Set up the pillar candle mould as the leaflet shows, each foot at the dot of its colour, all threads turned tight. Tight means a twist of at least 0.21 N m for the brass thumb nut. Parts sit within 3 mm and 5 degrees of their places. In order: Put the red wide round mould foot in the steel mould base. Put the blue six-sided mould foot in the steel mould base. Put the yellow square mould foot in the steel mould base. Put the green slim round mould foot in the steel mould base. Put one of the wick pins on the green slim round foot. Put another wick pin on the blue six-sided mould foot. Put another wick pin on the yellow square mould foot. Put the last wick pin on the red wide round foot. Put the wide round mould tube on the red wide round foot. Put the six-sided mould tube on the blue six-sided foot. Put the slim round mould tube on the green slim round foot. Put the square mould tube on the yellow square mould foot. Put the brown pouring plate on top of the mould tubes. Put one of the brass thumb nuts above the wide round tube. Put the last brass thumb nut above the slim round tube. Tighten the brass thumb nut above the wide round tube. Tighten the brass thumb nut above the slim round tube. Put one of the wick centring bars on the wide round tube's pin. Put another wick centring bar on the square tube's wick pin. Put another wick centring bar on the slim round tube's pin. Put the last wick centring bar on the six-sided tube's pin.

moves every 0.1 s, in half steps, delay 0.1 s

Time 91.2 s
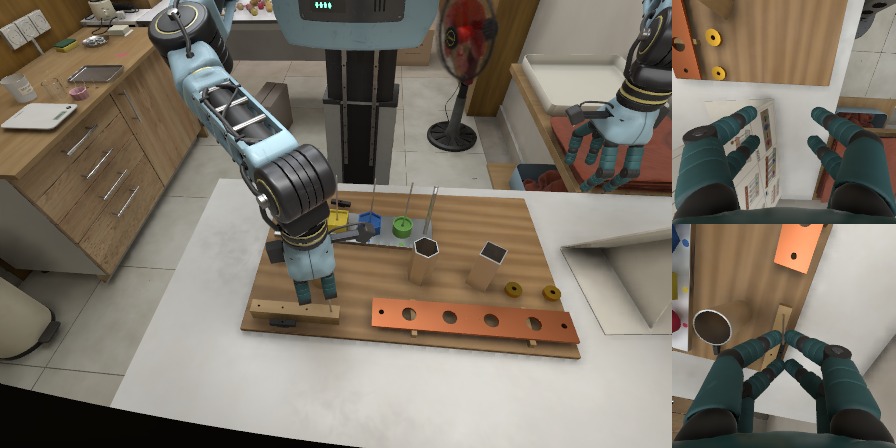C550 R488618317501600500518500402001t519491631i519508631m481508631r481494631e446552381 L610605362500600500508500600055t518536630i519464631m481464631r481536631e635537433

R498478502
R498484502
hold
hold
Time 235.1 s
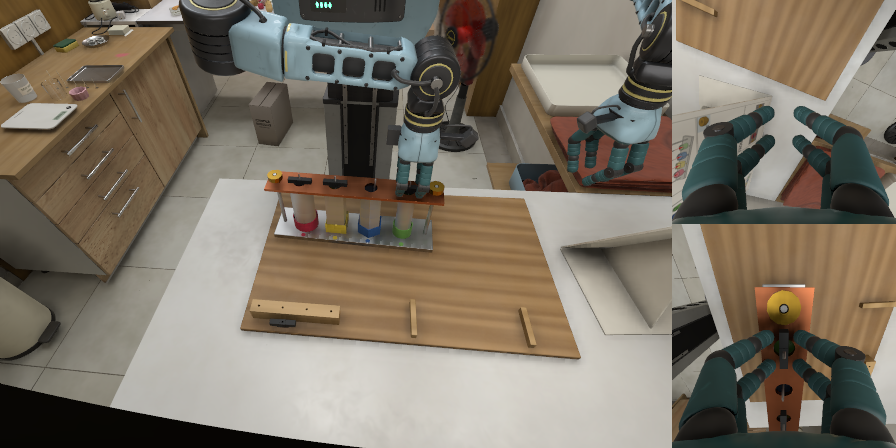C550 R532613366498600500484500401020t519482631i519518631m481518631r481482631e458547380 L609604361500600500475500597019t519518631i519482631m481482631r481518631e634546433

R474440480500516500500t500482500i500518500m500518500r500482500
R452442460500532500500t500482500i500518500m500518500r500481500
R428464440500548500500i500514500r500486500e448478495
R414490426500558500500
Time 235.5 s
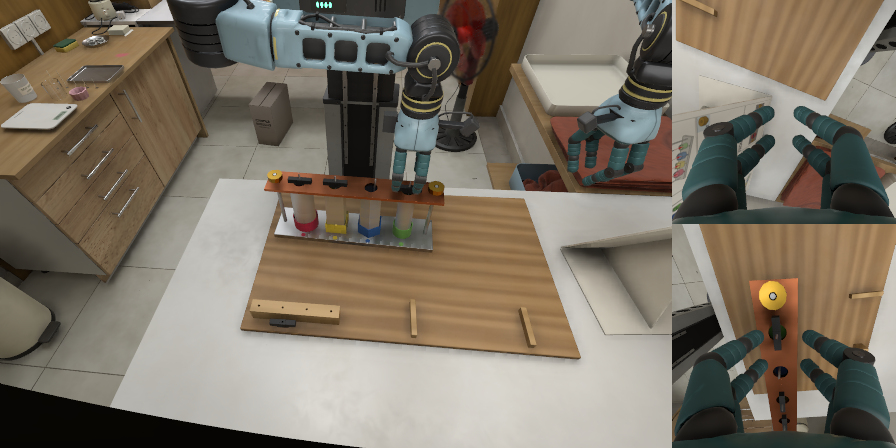C550 R529605363498600500476500403046t519468631i519530631m481530631r481470631e454544379 L609604361500600500475500597019t519518631i519482631m481482631r481518631e634546433

R406508419500564500500
R404516418500566500500
R404518418500566500500m500501500
R404518418500566500500
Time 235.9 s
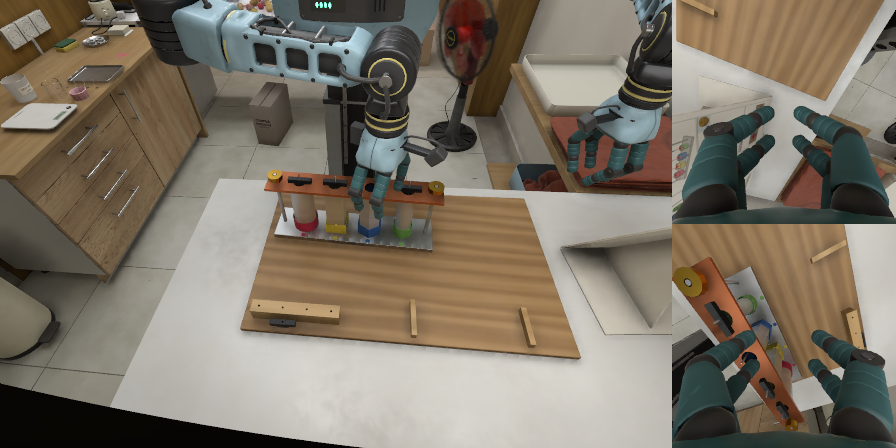C550 R513604350499600501443500418058t519463631i519537631m481536631r481464631e444543380 L609604361500600500475500597019t519518631i519482631m481482631r481518631e634546433

R404518418500566500500
R404516418498566500500e472500505
R404518418498566502500
R404516418498566502500
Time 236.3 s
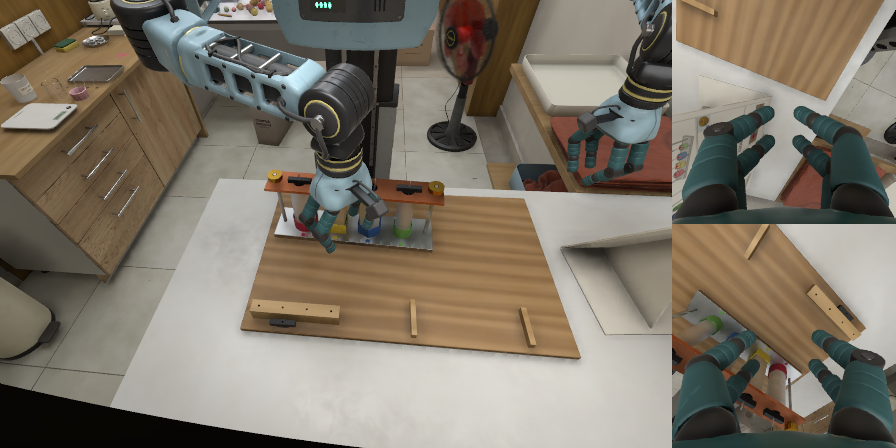C550 R497607335500600502415501447058t519463631i519537631m481537631r481463631e437545381 L609604361500600500475500597019t519518631i519482631m481482631r481518631e634546433

R404518418500566502500
R406518419500564500500
R411518424498560502500
R423518433498552502500
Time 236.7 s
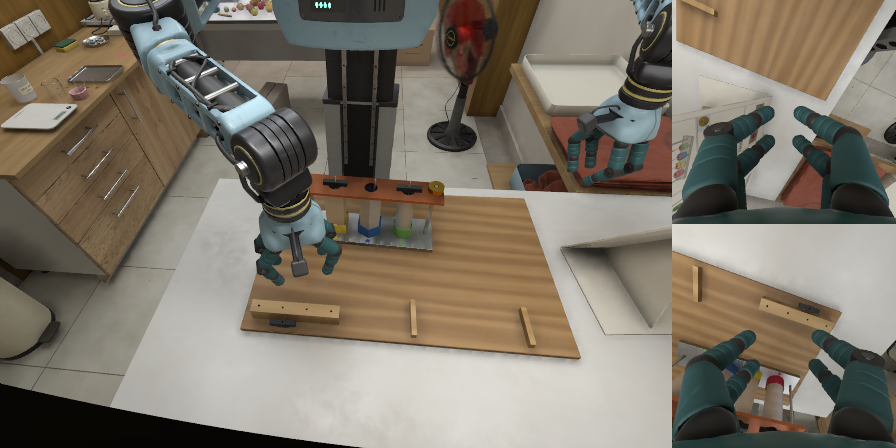C550 R481611320500600503401501484058t519463631i519537631m481537631r481463631e437546381 L609604361500600500475500597019t519518631i519482631m481482631r481518631e634546433

R445524453498538502500
R467530475498522500500
R486524490496510501500
hold
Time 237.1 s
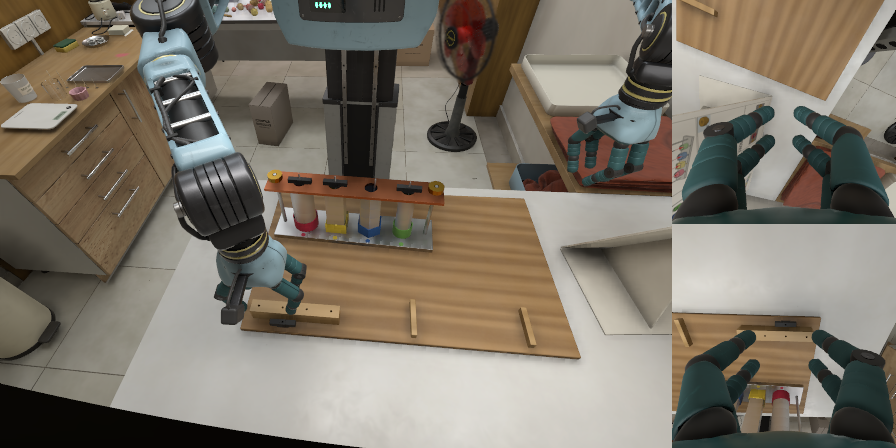C550 R470615311501600504400500510058t519463631i519537631m481537631r481463631e443548380 L609604361500600500475500597019t519518631i519482631m481482631r481518631e634546433

R498502502
hold
hold
hold
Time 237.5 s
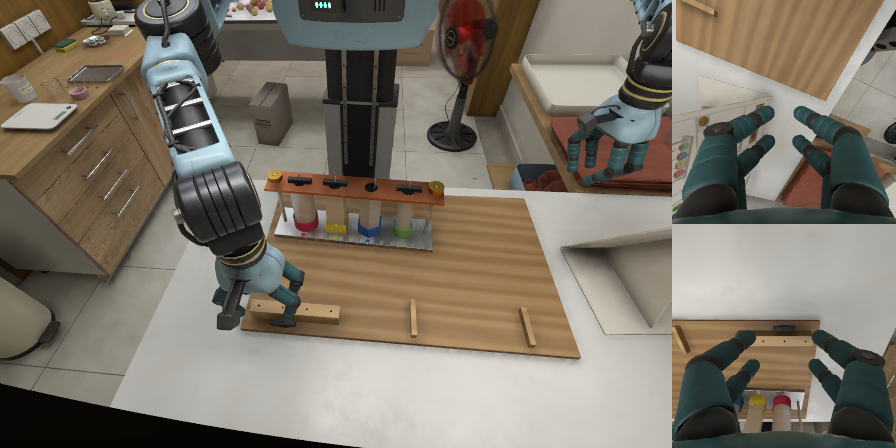C550 R469617310500600502401500511058t519463631i519537631m481537631r481463631e444549380 L609604361500600500475500597019t519518631i519482631m481482631r481518631e634546433

R499502504
R499510504e510508498 Le501508496
R499518504e510518498 L498496502e501518496
R498528502e510528498 Le502528498
R498534502500500500500e508536499 L498496502e502536498
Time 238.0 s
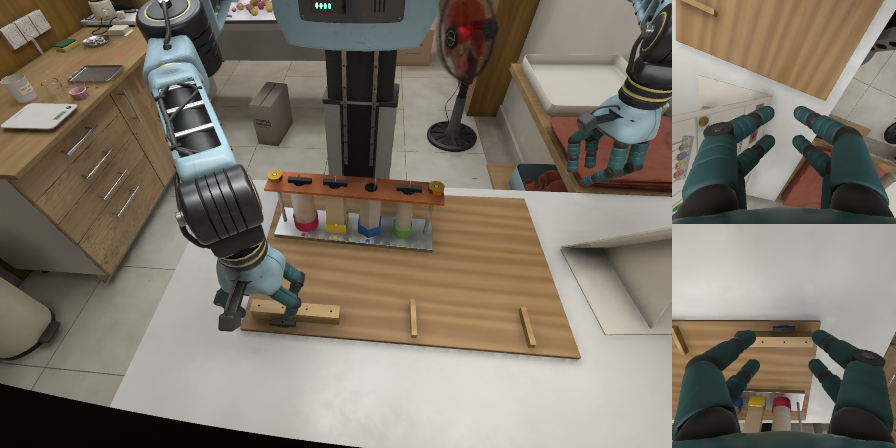C550 R469618310500600502401500511058t519463631i519537631m481537631r481463631e444550380 L609604361500600500475500597019t519518631i519482631m481482631r481518631e634547433

R498540502e506542499 Le501540496
R499542504e506546499 Le503546491
R499546504e506546499 Le501544492
R499548504e508546499 Le503540491
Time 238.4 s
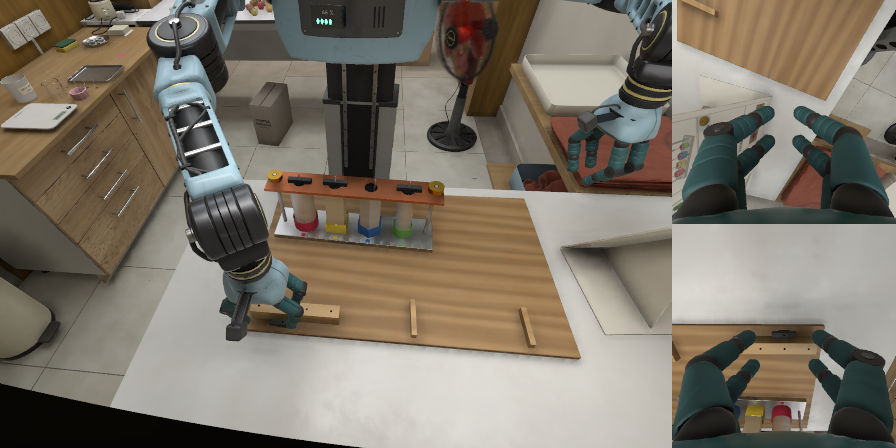C550 R469625310500600502401500511058t519463631i519537631m481537631r481463631e444556380 L609604361500600500475500597019t519518631i519482631m481482631r481518631e634554433

R498548502e508546499 Le502540489
R498544502e504548499 L498500502e502544487
R498540502e500546500 Le502548487
R497532505e498540498 Le502540487
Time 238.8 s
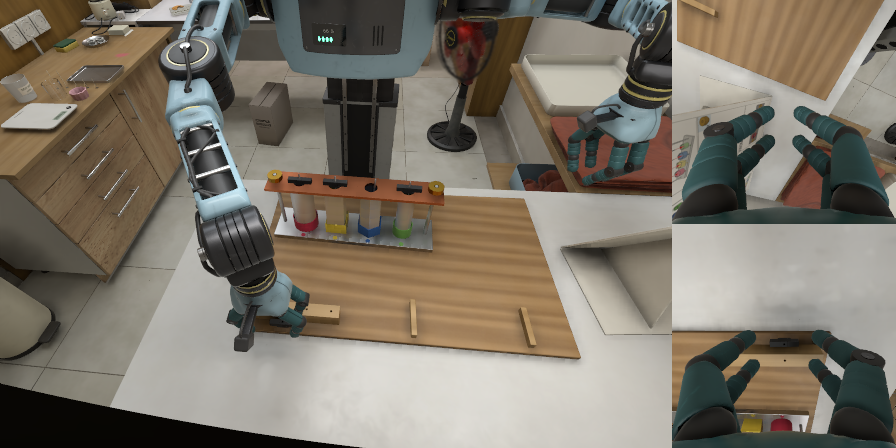C550 R469634310500600502401500511058t519463631i519537631m481537631r481463631e445564380 L609604361500600500475500597019t519518631i519482631m481482631r481518631e635561432

R497526505e502530500 L498500502e502528489
R497516505e504520499 Le501516492
Re506510497
hold
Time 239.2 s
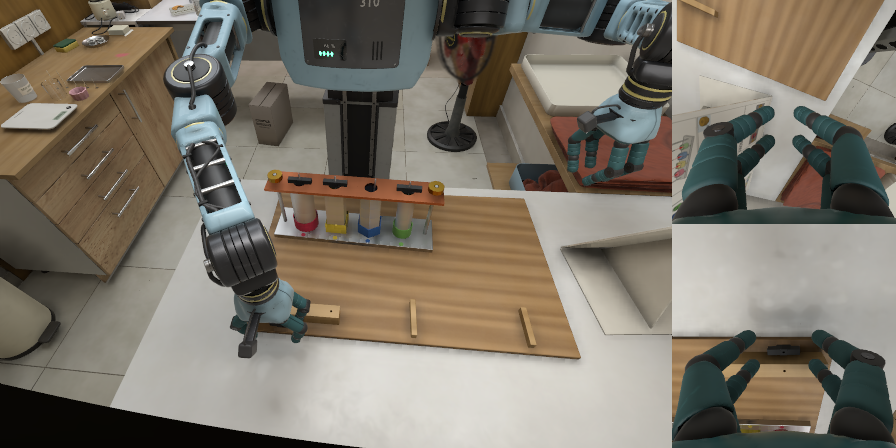C550 R469639310500600502401500511058t519463631i519537631m481537631r481463631e444570380 L609604361500600500475500597019t519518631i519482631m481482631r481518631e635567431

hold
hold
R498500502
R499510504
R501522504
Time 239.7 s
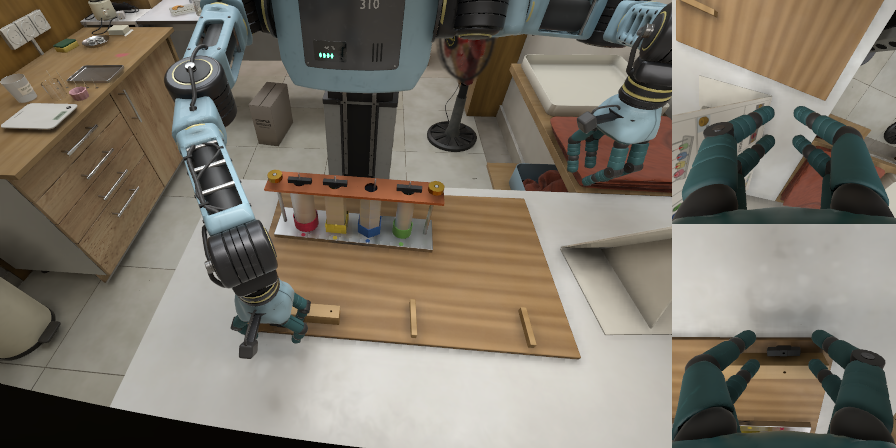C550 R469639310500600502401500511058t519463631i519537631m481537631r481463631e444570380 L609604361500600500475500597019t519518631i519482631m481482631r481518631e635568430

R499530504
R499532504
R499530504
R499526504
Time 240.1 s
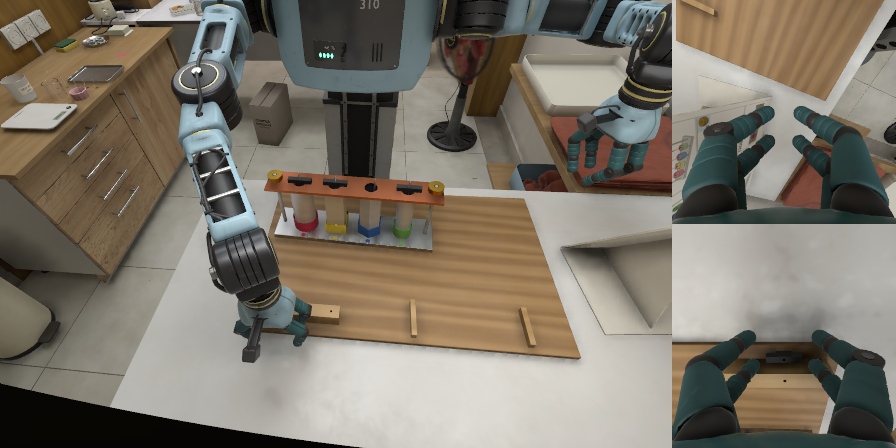C550 R469644310500600503401500511058t519463631i519537631m481537631r481463631e446573381 L609604361500600500475500597019t519518631i519482631m481482631r481518631e635568430

R498518502
R498508502
hold
Rt500505500i500495500m500495500r500505500
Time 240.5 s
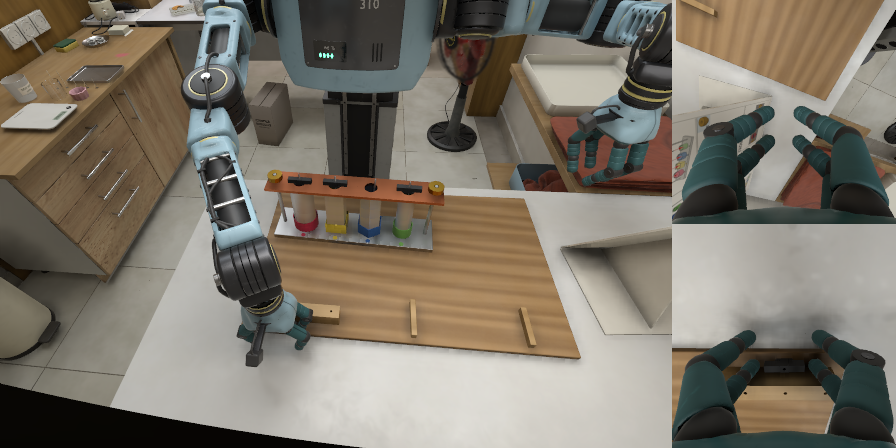C550 R469647310500600503401500511058t519463631i519537631m481537631r481463631e449575381 L609604361500600500475500597019t519518631i519482631m481482631r481518631e635568430

hold
Rt500505500i500495500m500495500
Rt500505500i500495500m500495500r500505500
Rt500505500i500495500m500495500r500505500
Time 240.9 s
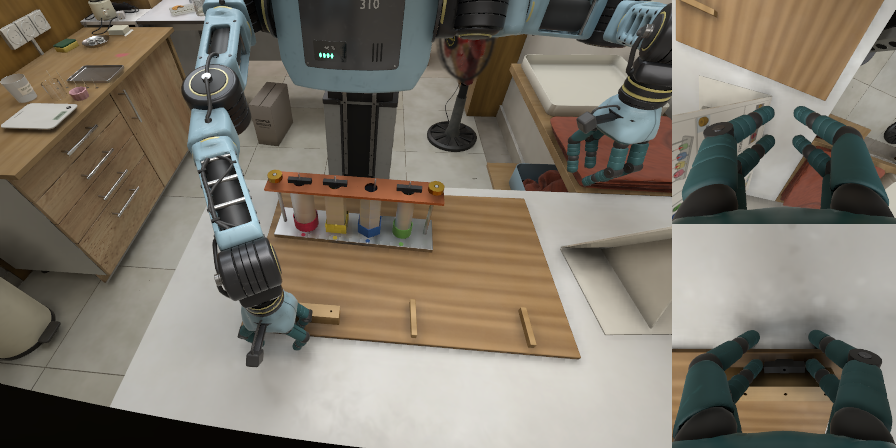C550 R469647310500600502401500511049t519468631i519533631m481533631r481467631e449575381 L609604361500600500475500597019t519518631i519482631m481482631r481518631e635568430

Rt500505500i500495500m500495500r500505500
Rt500505500i500495500m500500499r500500499
Rt500505500i500495500
Rt500505500i500495500
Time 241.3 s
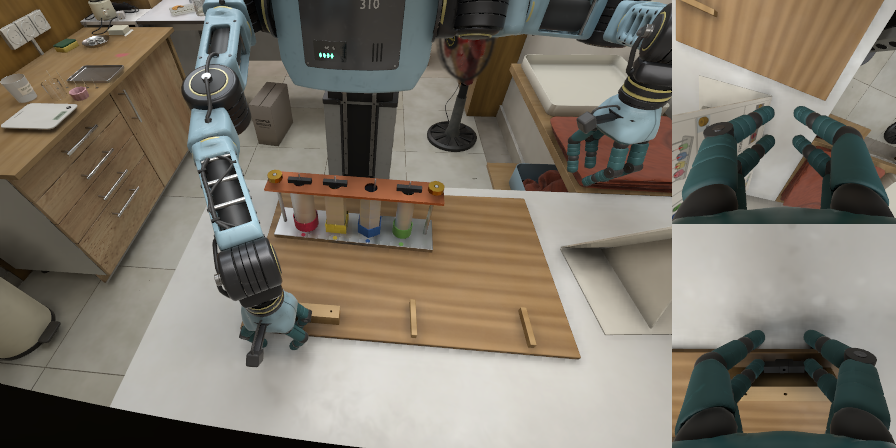C550 R469647310500600502401500511038t519473631i519528631m481531631r481469632e449575381 L609604361500600500475500597019t519518631i519482631m481482631r481518631e635568430

Rt500505500i500495500
Rt500505500i500495500m500500501
Rt500505500i500495500r500500501
Rt500505500i500495500
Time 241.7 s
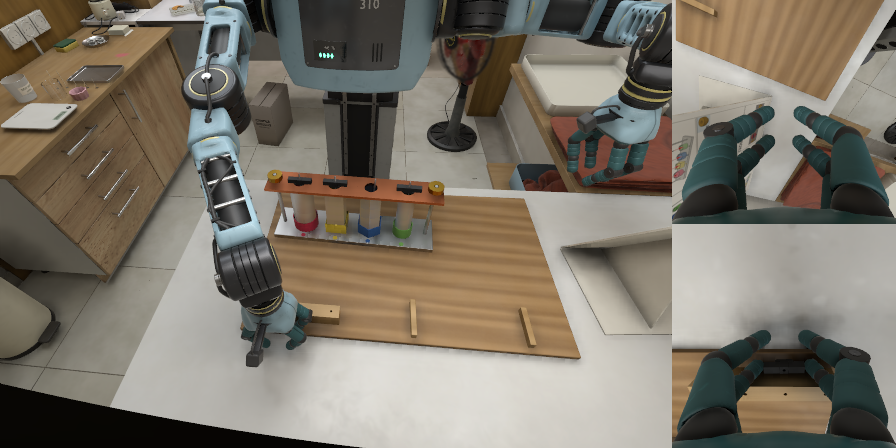C550 R469647310500600502401500511027t519480631i519522631m481532631r481468631e449575381 L609604361500600500475500597019t519518631i519482631m481482631r481518631e635568430

Rt500505500i500495500
Rt500505500i500495500
Rt500505500i500495500
Rt500505500i500495500
